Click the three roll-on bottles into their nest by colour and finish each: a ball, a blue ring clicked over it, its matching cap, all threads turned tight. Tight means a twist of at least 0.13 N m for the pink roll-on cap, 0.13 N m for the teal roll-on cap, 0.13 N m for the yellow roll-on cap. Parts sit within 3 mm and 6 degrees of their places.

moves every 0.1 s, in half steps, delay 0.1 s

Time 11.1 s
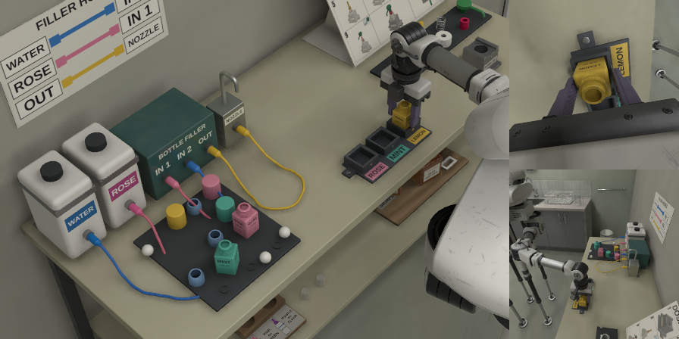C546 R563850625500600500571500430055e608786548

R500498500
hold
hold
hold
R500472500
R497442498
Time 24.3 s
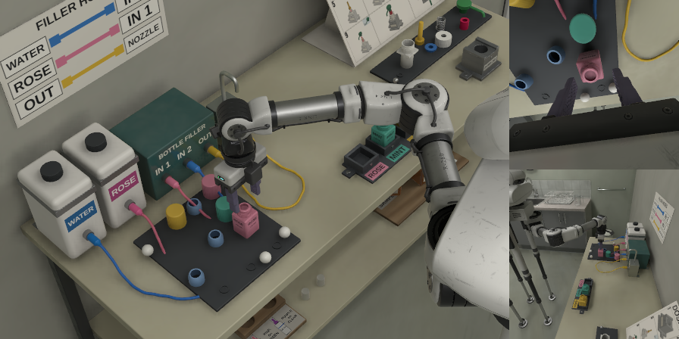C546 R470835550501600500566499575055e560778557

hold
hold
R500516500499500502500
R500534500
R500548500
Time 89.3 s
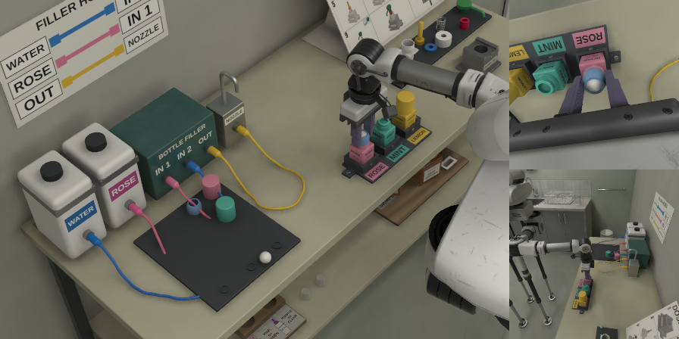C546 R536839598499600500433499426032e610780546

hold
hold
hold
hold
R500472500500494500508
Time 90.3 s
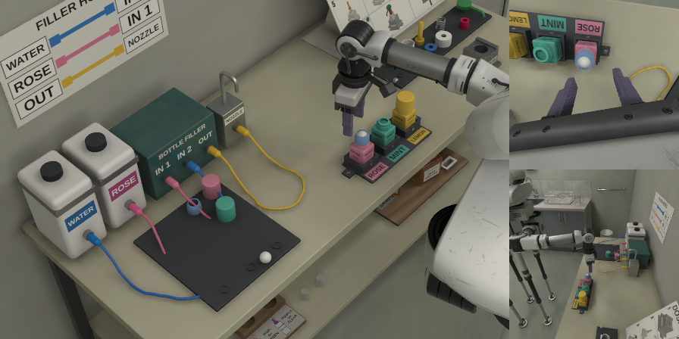C546 R527825596500600500473500404055e602774548

R397508475500404500500
R397516475500404500500
R397520475500402500500
R397522475499402502500
R397522475499402502500
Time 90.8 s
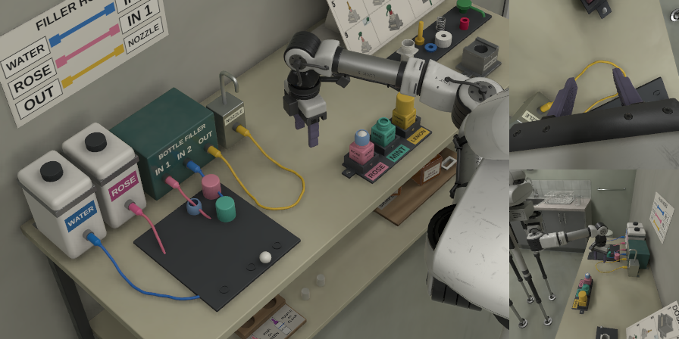C546 R500829590501600500557500418055e582778555

R397524475499402502500
R399524477502402501500
R400524475502402501500
R400526475500402500500
R399528477499406502500
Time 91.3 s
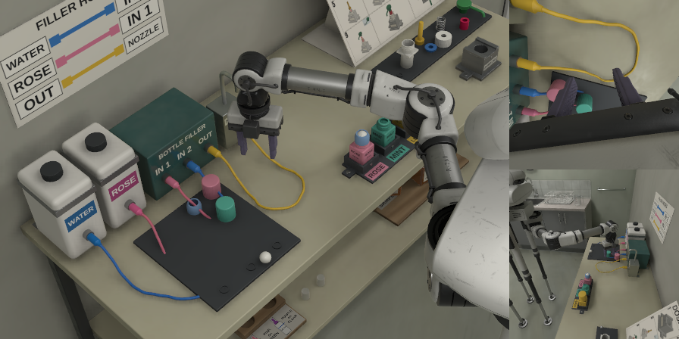C546 R473835583501600500600499494055e558782557

R397530475499418502500
R402530476502436501500
R420530480502462501500
R443526485
R471516494
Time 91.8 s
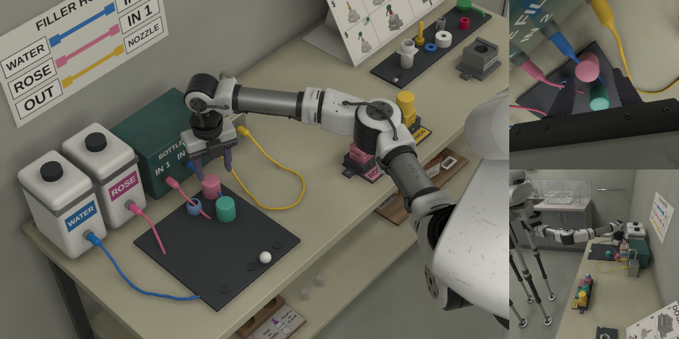C546 R450843578501600500591500540055e537787553

R489506498502500501500
hold
hold
R505522503
R506542506
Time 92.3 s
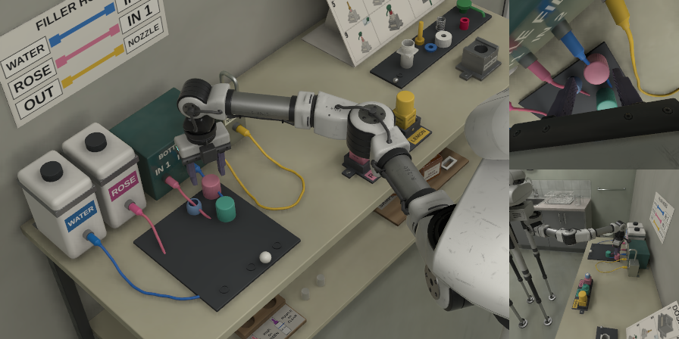C546 R449845578500600501591500541055e536788553

R506550506
R501540503
R500524500
R500508500
hold
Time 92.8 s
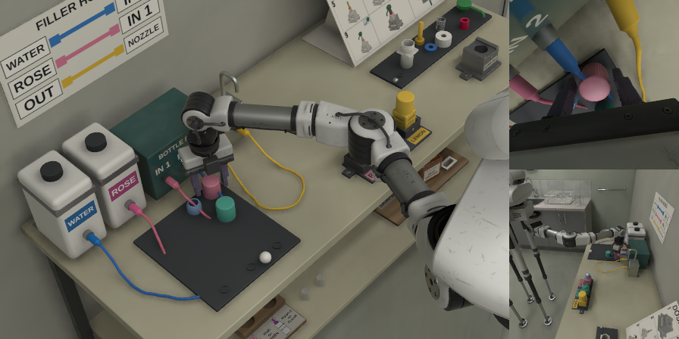C546 R450853579500600500591500541055e536792553

R500500500499500502479
hold
hold
hold
hold
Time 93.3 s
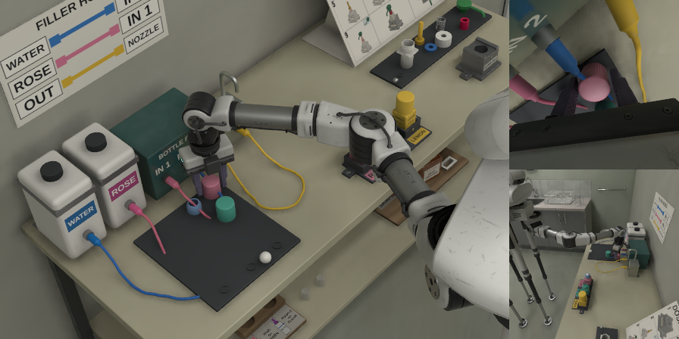C546 R450853579499600500591501541042e537792553

hold
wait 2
R503476499500500500490
R511454502
R543446511500498500500
R576454517498496499500
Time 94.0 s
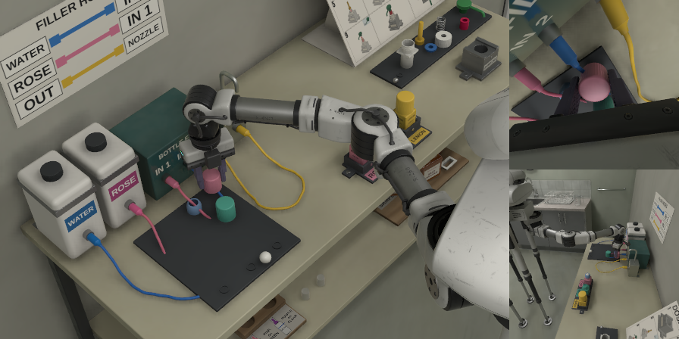C546 R453846579499600500591500541041e540788554

R594460524498492499500
R597464523498488499500
R598468521498488499500
R597466523501488498500
R597466523501488498500
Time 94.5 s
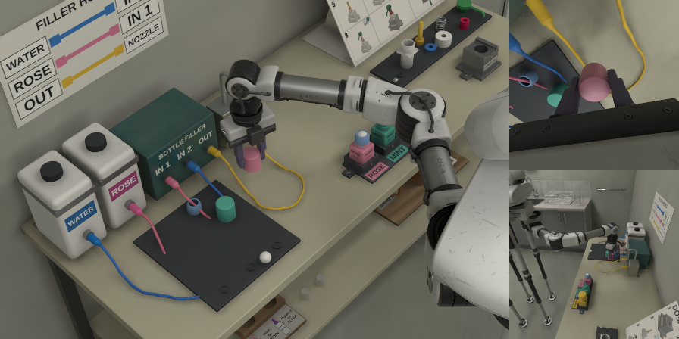C546 R479836585500600500587500549041e564783558

R598468521498488499500e582496497
R597470523498488499500e580496494
R597470523500488500500
R597470523500488500500
R599472522498488499500
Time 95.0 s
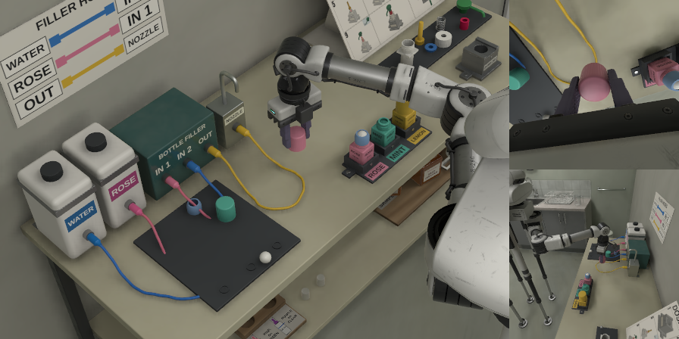C546 R504828591499600500581500559041e586781555

R599474522498486499500
R599478522500488500500
R601486523500490500500
R597496523500492500500
R572514517
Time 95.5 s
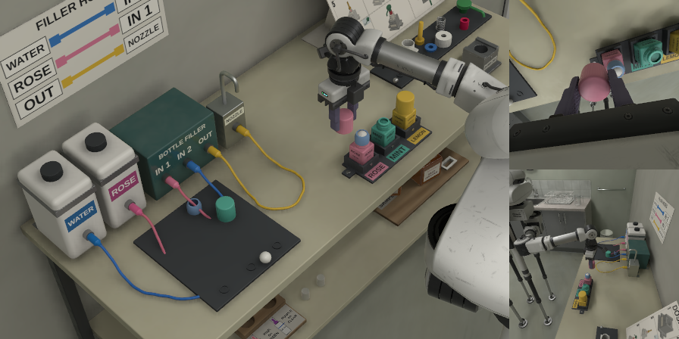C546 R531823597499600500574501567041e605780548

R543526511
R518522505
hold
hold
hold
R499518502
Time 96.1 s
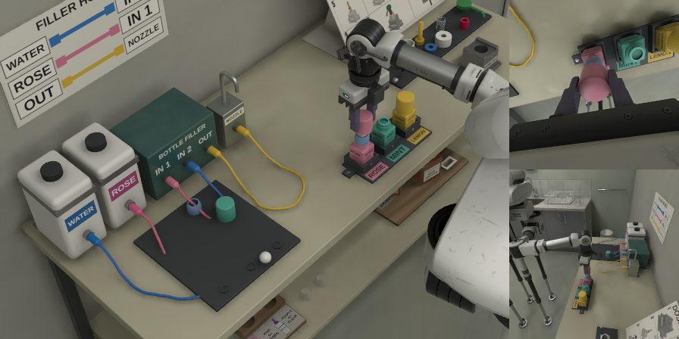C546 R536827598499600500574500567041e609782547

R500536504
R501546503
R500542500
R500536500
R500526500500508500500
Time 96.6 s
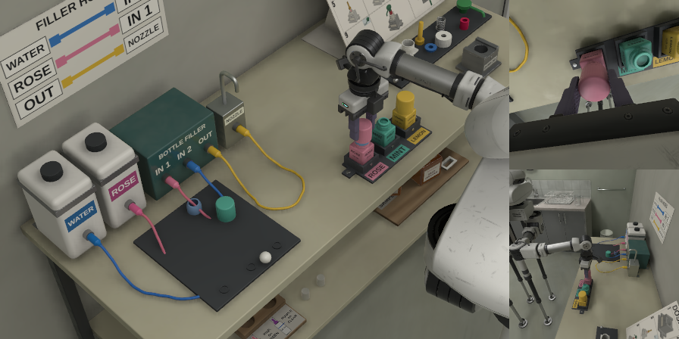C546 R536836598499600500574501567041e609787547

R500512500501546498500
R502506501501586498500
R502506501498608499500
R502506501498614499500
R502506501499614497500
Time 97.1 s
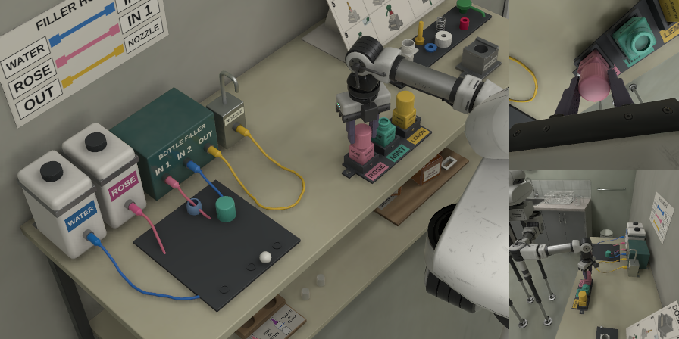C546 R536838598499600500599501512041e610786547

R502504501498614499500e500504500
R502504501498614499500
R499504502499614497500
R499504502498614499500
R499504502498616499500
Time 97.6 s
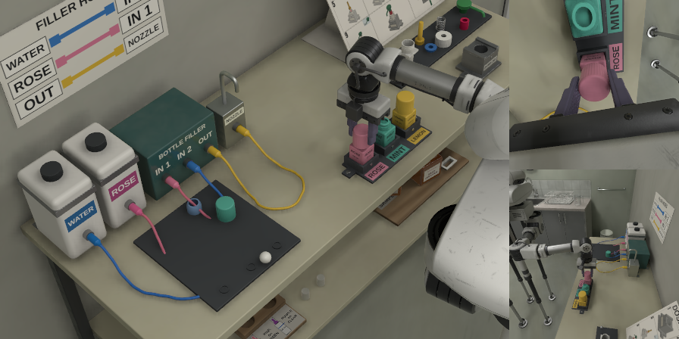C546 R536838598500600500562500422041e610786547

R499504502498616499500
R499504502498614499500
R499504502498614499500
R500502504500614500500e496500502
R500502504500614500500
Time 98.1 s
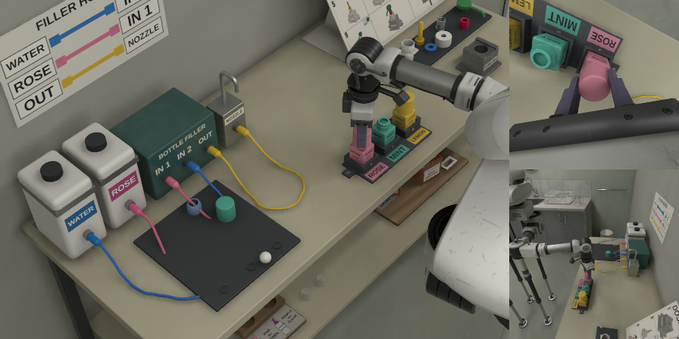C546 R536838598500600500465500406041e610784546

R500502504500614500500
R500502504500616500500
R500502504500616500500
R500502504500614500500
R500502504500614500500
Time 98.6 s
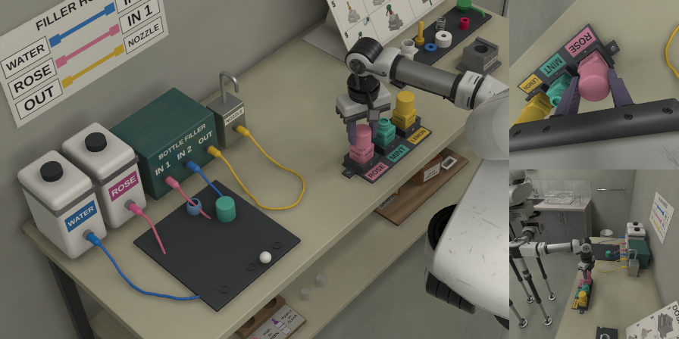C546 R536838598500600500402500481041e610782546

R500502504500614500500
R500500504500616500500e496498502
R501500506500616500500
R501500506500614500500
R501500506500614500500
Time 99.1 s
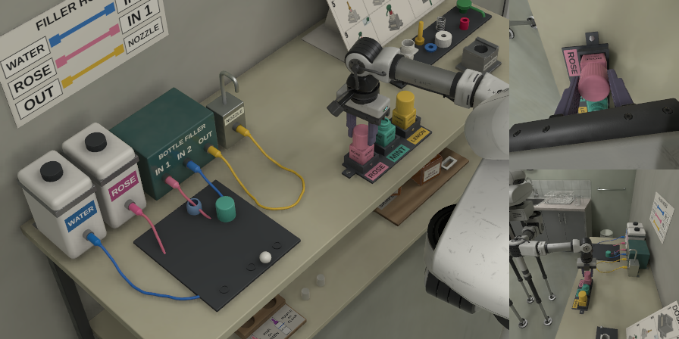C546 R536839598500600500433500574041e609780546

R501500506500614500500
R501500506500614500500
R502500504500608500500
R502498504500570500500
R502498504500528500500
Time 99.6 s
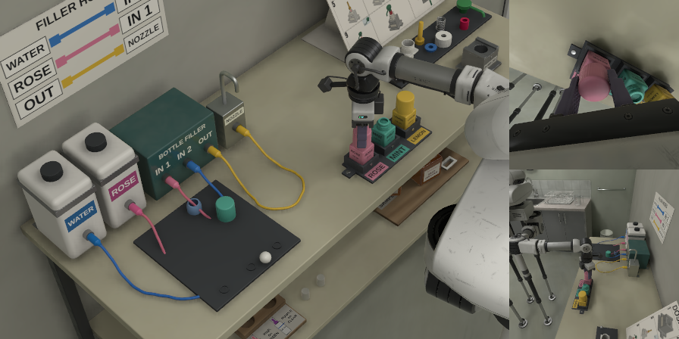C546 R536839598500600500523500597041e609776546

hold
hold
R500500500
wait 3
R502500501500500500510
hold
hold
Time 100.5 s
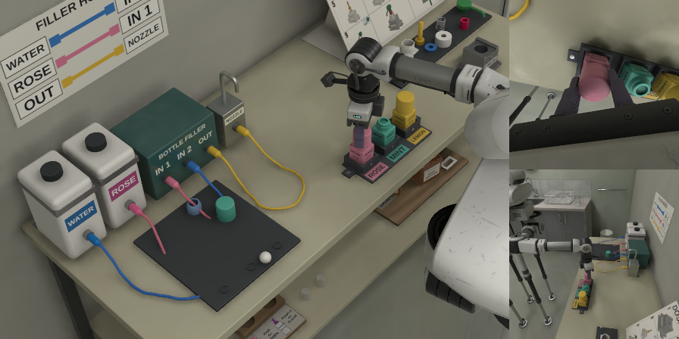C546 R536839598500600500529500596041e609776545

hold
R498500499500496500500
R499500502500466500500
R501500503500424500500
R501500503500400500500
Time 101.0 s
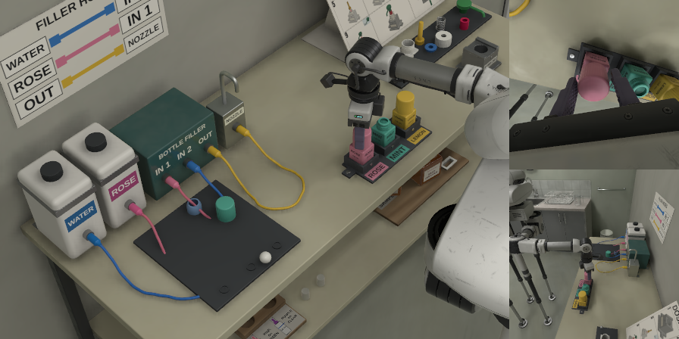C546 R536839598500600500512500599051e609777546

R500498500500394500500
R500498500500392500500
R500500500500392500500
R500502500500394500500
R500500500500394500500
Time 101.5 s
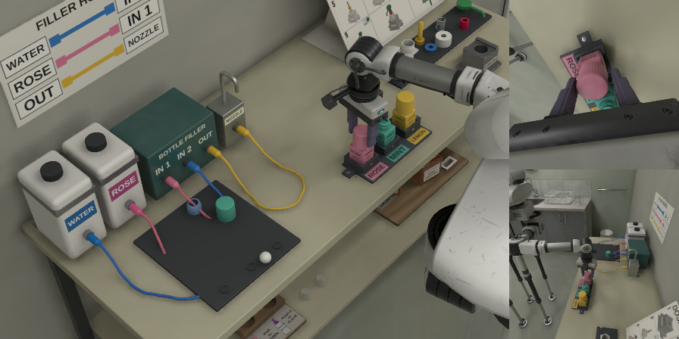C546 R536839599500600500425500566051e609779546

R500500500500392500500
R500500500500392500500
R500500500499392502500
R500500500499394502500
R500500500500394500500
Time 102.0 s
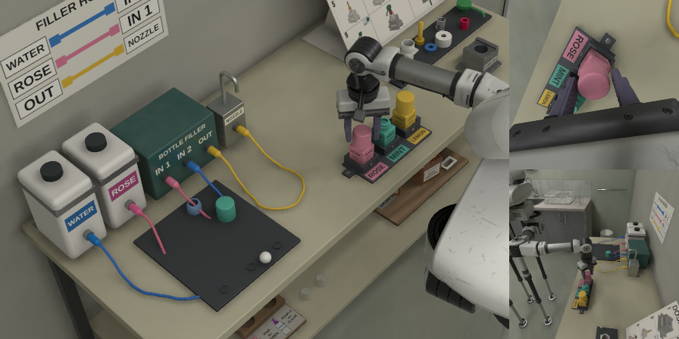C546 R536839599500600500403500475051e609782546

R500500500500392500500
R500500500500392500500
R500500500499394502500e502518501
R500500500499394502500
R500502500500392500500
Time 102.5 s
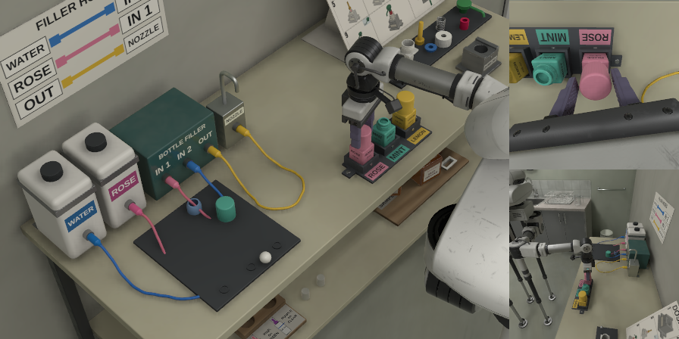C546 R536838599500600500465500406051e609785547

R500500500500392500500
R500500500500396500500
R500500500499428502500
R500500500500468500500
hold
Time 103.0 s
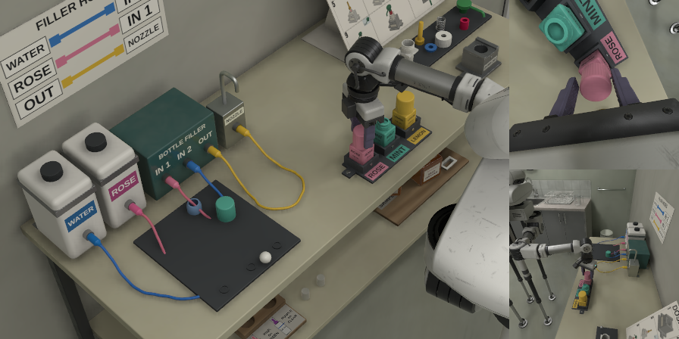C546 R536839599500600500544500410051e609786547

R500500500500500500489
hold
hold
hold
R499500502502504501497
